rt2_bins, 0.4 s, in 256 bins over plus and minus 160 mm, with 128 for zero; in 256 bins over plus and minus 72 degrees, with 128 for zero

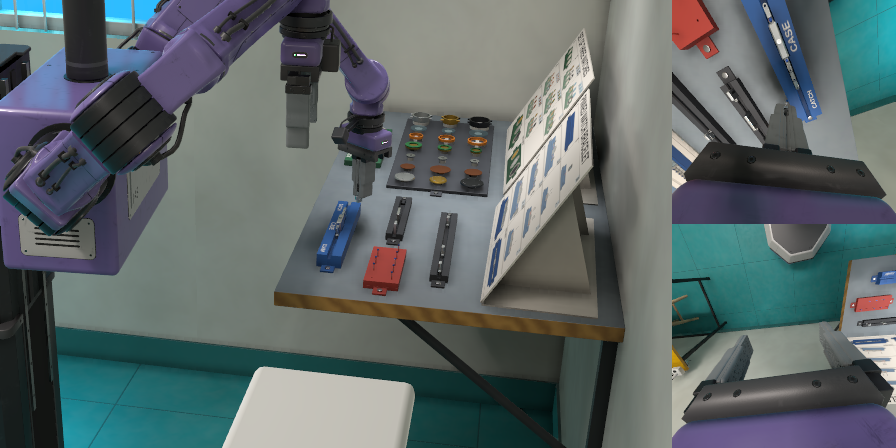R 387 -173 391, 0 0 -100, 0 100 0, 94. L 446 409 71, 0 0 -100, -77 63 0, 4. Base. Camera 530 -1562 868, -6 91 -40, 100 8 3

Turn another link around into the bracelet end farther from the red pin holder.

0 128 128 128 128 128 128 0 113 133 119 128 129 172 254 128 128 128
